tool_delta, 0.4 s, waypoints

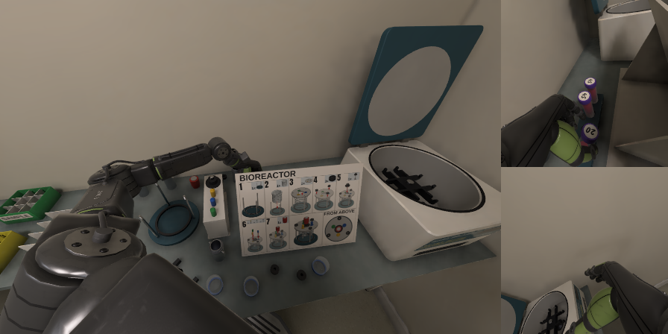R 491 119 19, 24 49 84, 93 15 -35, 96, tips 15 -12 123, 21 106 124, 4 106 125, -13 107 122, -28 104 102. L 20 524 449, 21 92 -32, -69 -8 -71, 31, tips 15 -15 124, 15 -79 126, 7 -43 74, -10 -40 66, -22 -39 59. Base. Head 30 44. Camera 1432, 0 69 72, 100 0 0

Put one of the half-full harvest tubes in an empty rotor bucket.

R500500500500500500500 L500501505500500500494t500494500i500506500m500500500r500500500l500500500 B500500500
